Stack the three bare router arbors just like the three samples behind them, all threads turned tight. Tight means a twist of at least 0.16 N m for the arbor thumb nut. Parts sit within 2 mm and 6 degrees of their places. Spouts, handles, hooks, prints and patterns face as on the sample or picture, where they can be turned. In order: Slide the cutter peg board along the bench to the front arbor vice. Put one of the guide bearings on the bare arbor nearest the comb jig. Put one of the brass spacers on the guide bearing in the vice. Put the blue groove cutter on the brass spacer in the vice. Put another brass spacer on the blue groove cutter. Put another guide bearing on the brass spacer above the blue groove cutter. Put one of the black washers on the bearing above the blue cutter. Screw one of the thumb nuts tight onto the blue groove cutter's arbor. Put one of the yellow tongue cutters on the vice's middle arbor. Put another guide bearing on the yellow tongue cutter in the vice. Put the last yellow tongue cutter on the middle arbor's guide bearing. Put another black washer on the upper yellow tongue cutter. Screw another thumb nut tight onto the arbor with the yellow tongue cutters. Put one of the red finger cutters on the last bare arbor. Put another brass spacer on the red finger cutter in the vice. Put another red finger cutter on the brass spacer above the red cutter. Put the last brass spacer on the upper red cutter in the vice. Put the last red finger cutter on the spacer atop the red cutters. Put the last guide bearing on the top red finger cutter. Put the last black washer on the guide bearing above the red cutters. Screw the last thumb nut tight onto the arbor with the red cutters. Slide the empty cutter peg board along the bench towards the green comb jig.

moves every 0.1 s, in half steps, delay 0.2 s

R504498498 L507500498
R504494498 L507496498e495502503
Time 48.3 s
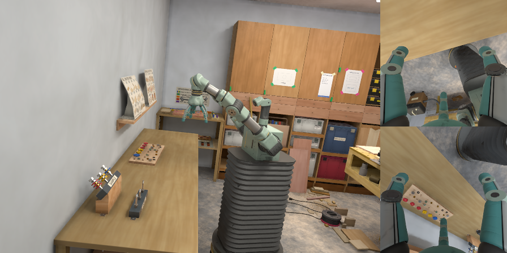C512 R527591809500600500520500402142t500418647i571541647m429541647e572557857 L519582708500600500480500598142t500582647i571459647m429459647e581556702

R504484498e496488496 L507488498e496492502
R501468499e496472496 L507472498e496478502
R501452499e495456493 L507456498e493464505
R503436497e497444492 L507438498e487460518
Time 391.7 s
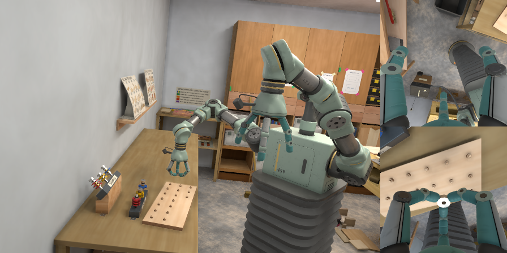C512 R500642615500600500578499562018t500483631i515508631m485508631e541558666 L558545445500600500431500572142t500582647i571459647m429459647e615519472

R424494393499448501500
R423496394499448501500e414638413
R423498394500448500500e419630396
R421496393500448500500
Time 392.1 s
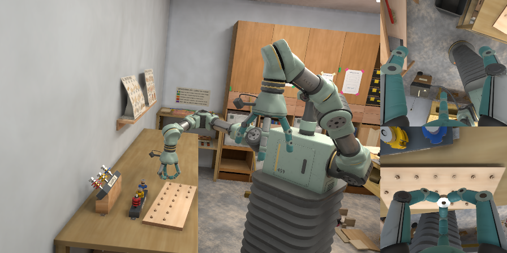C512 R487641598500600500558500581018t500483631i515508631m485508631e528576656 L558545445500600500431500572142t500582647i571459647m429459647e615519472

R423496391500446500500
R423494391499446501500
R423494391500446503500
R421496393500446503500
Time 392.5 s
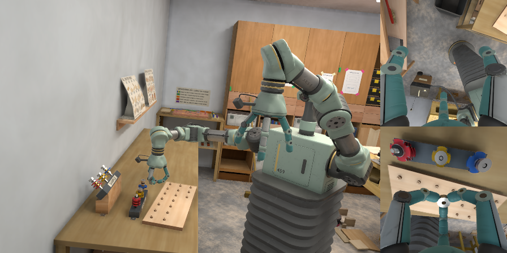C512 R474641582501600500533500594018t500483631i515508631m485508631e516591638 L558545445500600500431500572142t500582647i571459647m429459647e615519472

R430500404501452501500
R444508421501460501500
R463510446500452503500
R480508471499426501500
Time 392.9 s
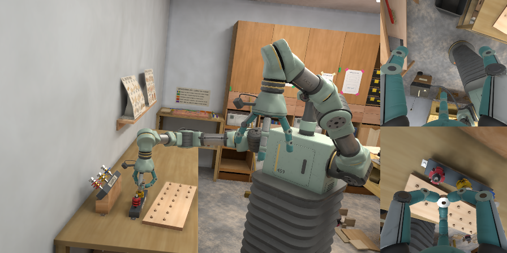C512 R461642565501600500505500600018t500483631i515508631m485508631e509592619 L558545445500600500431500572142t500582647i571459647m429459647e615519472

R494502489499398501500
R500498497499380501500
R503496500499372501500
R503496500499370501500
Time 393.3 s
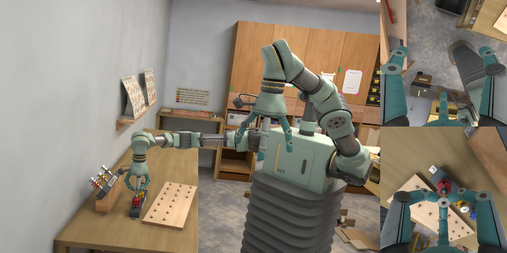C512 R459643563500600500463500593018t500483631i515508631m485508631e507590615 L558545445500600500431500572142t500582647i571459647m429459647e615519472

R503496500500368500500
R503496500500368500500
R504498501500370500500
R504496501500374500500
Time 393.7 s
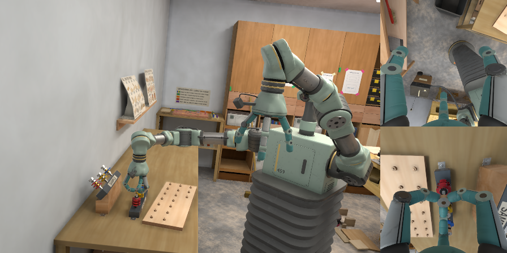C512 R459643563500600500412500547018t500483631i515508631m485508631e507587615 L558545445500600500431500572142t500582647i571459647m429459647e615519472

R504496501500390500500
R504496501500426500500
R503496500500460500500
hold
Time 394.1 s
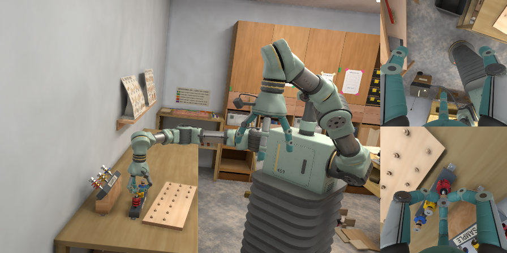C512 R459643563500600500401500485018t500483631i515508631m485508631e507585616 L558545445500600500431500572142t500582647i571459647m429459647e615519472

hold
hold
hold
R504498501
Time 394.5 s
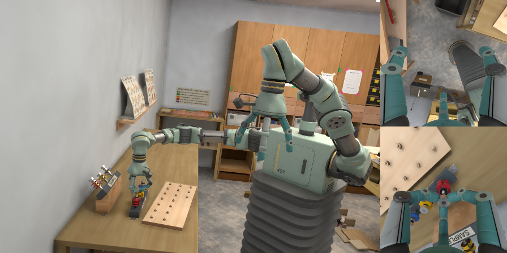C512 R459643563500600500402500481018t500483631i515508631m485508631e507584616 L558545445500600500431500572142t500582647i571459647m429459647e615519472

R506502500
R506506500
R504510501
R504512501
R504512501
R503510500
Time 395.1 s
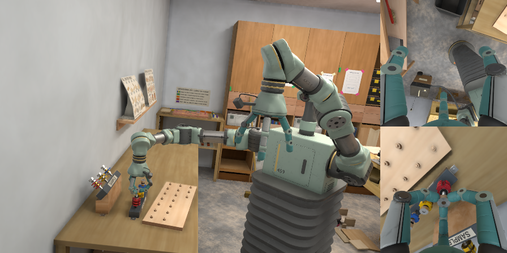C512 R459645563500600500402500481018t500483631i515508631m485508631e507585616 L558545445500600500431500572142t500582647i571459647m429459647e615519472

R503510500
R503510500
R504512501
R504510501
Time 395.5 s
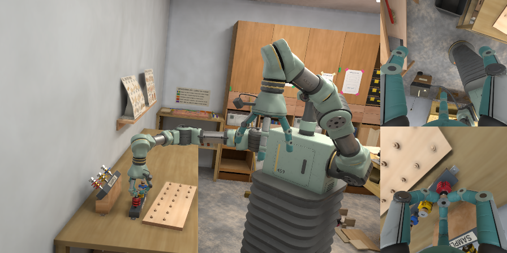C512 R459647563500600500402500481018t500483631i515508631m485508631e507586616 L558545445500600500431500572142t500582647i571459647m429459647e615519472

hold
R503496500
hold
hold
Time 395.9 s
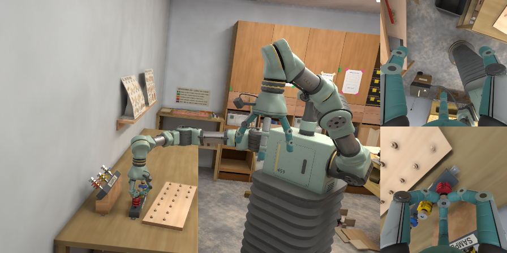C512 R459648563500600500402500482018t500483631i515508631m485508631e507587616 L558545445500600500431500572142t500582647i571459647m429459647e615519472

hold
hold
hold
R504496501500546500500t500509495i488493491m512493491
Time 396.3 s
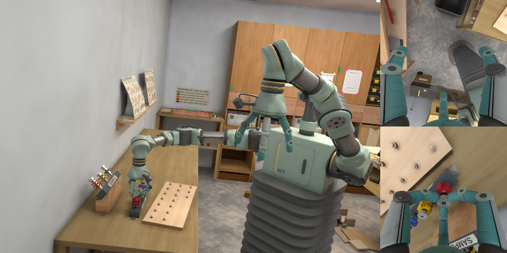C512 R459648563500600500402500482018t500483631i515508631m485508631e507587616 L558545445500600500431500572142t500582647i571459647m429459647e615519472

R503496500500592500500t500512493i484490487m516491487
R503496500500632500500i483490487m517490487
R504496498500648500500t500512493
R503496500501652501500i482492487
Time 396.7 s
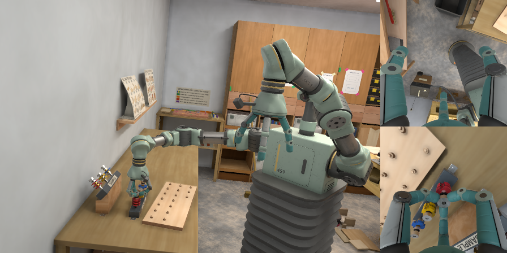C512 R459648563500600500401500517017t500483631i515506631m486508631e507588615 L558545445500600500431500572142t500582647i571459647m429459647e615519472

R504496498501654501500
R504496501500656503500e501526490
R504496501499656501500
R504496501499656501500i482494488m515487487
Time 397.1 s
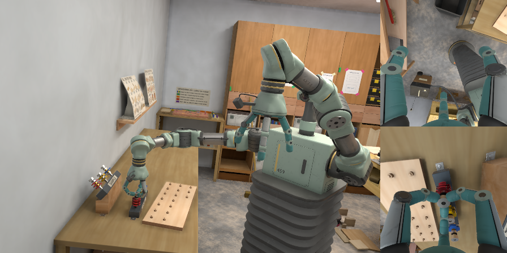C512 R459648563500600500445500583017t500484631i515505630m486510631e507590615 L558545445500600500431500572142t500582647i571459647m429459647e615519472

R504496501500656500500
R506496500500656500500
R506496500500656500500i481495487
R504496498500656500500e501508490
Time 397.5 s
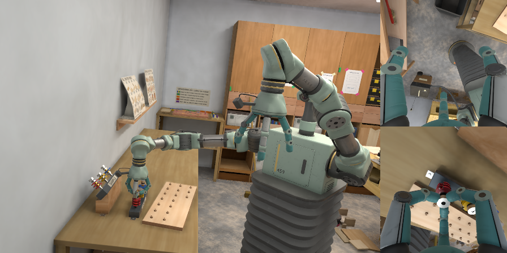C512 R459648563500600500534500594017t500483631i515505631m486509631e508594615 L558545445500600500431500572142t500582647i571459647m429459647e615519472

R504496498500656500500
R504496498500656500500e498498490
R504496498501656501500
R504496498500656500500e498500490
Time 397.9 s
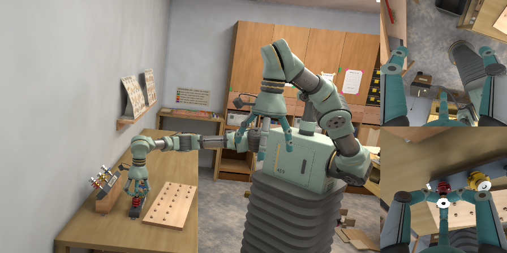C512 R459648563500600500588500547017t500484631i515506631m486509631e508595615 L558545445500600500431500572142t500582647i571459647m429459647e615519472

R504496498500656500500e498500490
R504496498500656500500
R504496498500656500500e498502490
R504496498500656500500
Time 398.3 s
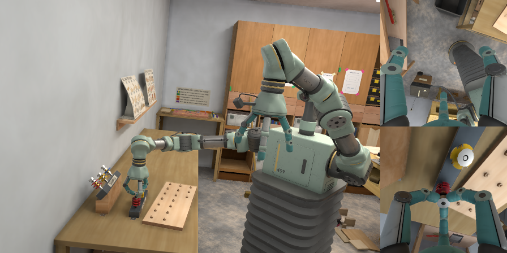C512 R459648563500600500594500467017t500483631i514506631m486509631e508595615 L558545445500600500431500572142t500582647i571459647m429459647e615519472

R504496498500656500500e497498492
R504496498500656500500t500512492i481495487m515487487
R503496500500656500500e497496492
R503496500500656500500e497494492
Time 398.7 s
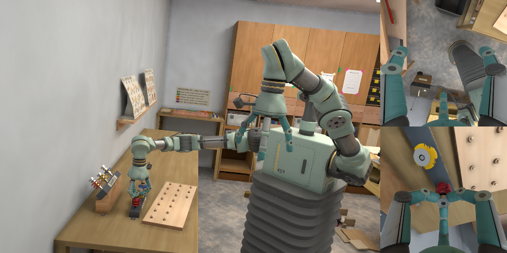C512 R459648563500600500539500408017t500483631i514506631m486508631e508595615 L558545445500600500431500572142t500582647i571459647m429459647e615519472

R501496499500656500500
R501496499500656500500
R501496499500656500500
R501496501500654500500i482495488
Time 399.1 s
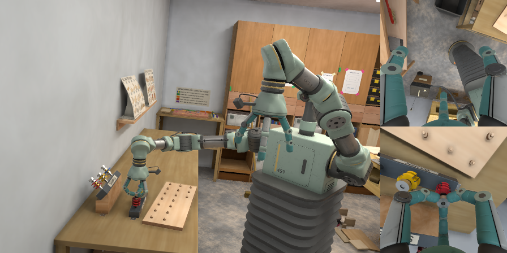C512 R459648563500600500449500414017t500483631i513507630m485508631e508595614 L558545445500600500431500572142t500582647i571459647m429459647e615519472

R501498501500648500500
R501498501500610500500
R503498503500566500500
hold
